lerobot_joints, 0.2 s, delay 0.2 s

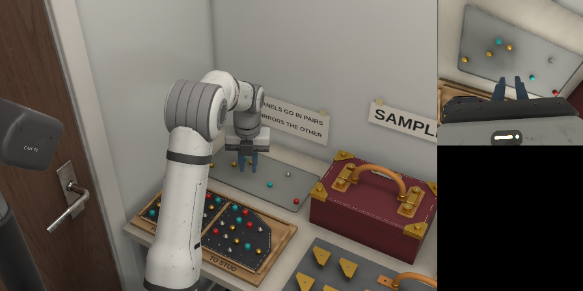R joints -12 29 99 0 53 -11, 590 117 855, 0 0 -100, 40 -92 0, 20. Torso joints 373. Camera -344 -394 1849, 64 41 -65, 50 -86 -5
{"j1.pos": -12.4, "j2.pos": 29.0, "j3.pos": 98.5, "j4.pos": -0.1, "j5.pos": 52.7, "j6.pos": -11.1, "grip.pos": 19, "t1.pos": 372.8}

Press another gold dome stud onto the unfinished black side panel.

{"j1.pos": -13.1, "j2.pos": 37.7, "j3.pos": 85.7, "j4.pos": 0.1, "j5.pos": 56.6, "j6.pos": -21.3, "grip.pos": 19, "t1.pos": 372.8}
